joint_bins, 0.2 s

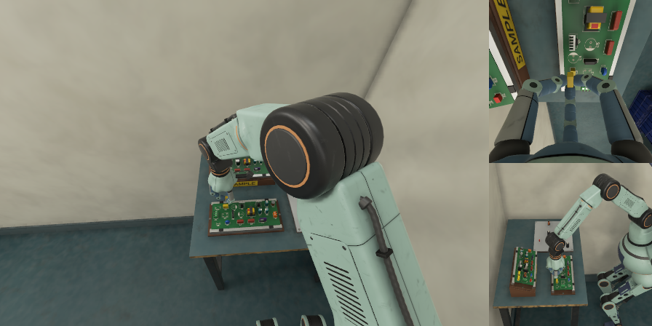R joints -28 33 92 -9 49 -116, 457 243 78, 0 -4 -100, -87 50 -2, 7, tips 0 -13 146, 10 6 146, -9 4 145. Torso joints 231. Base. Camera 55 205 685, 68 -5 -73, -7 -100 0

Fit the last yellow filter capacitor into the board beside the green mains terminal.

119 138 120 126 127 138 0 128 128 128 128 128 128 128 128 128 128 128 128 128
